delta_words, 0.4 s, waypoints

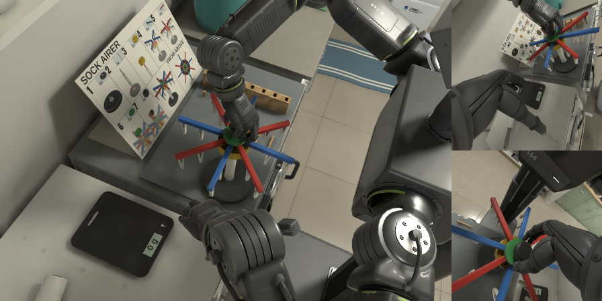R 71 672 506, -18 97 14, 77 23 -60, 47, tips 13 10 104, 20 69 106, 6 70 105, -8 34 56, -18 33 50. L 20 595 218, 4 100 -8, 50 -8 -86, 81, tips 13 10 103, 18 -89 104, 3 -90 105, -11 -90 102, -24 -88 86. Base. Camera 939, 6 83 55, 100 -7 0

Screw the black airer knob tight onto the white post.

R right 0 tipaway 0 close 11t500506500i500494500m500494500l500500499 L near 1t500500500 B500500500
